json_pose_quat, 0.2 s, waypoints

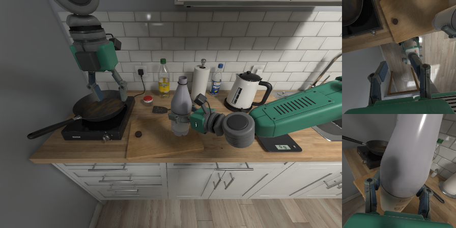R 496 -29 378, 68 68 -26, 71 -71 0, 70. L 429 169 488, 0 0 -100, 0 -100 0, 56. Base. Head 0 40. Camera 130 0 675, 76 0 -65, 0 -100 0
{"right": {"position": [0.496, -0.029, 0.378], "rotation": [0.234, -0.734, -0.304, -0.561], "gripper": 0.070}, "left": {"position": [0.429, 0.169, 0.488], "rotation": [0.000, -1.000, -0.001, -0.002], "gripper": 0.056}, "base": [0.000, 0.000, 0.000], "head": [0.000, 0.699]}

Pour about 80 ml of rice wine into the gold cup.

{"right": {"position": [0.495, -0.028, 0.379], "gripper": 0.065}, "left": {"position": [0.427, 0.170, 0.488], "rotation": [0.000, -1.000, -0.002, -0.002]}, "base": [-0.006, -0.004, 0.022], "head": [0.003, 0.699]}
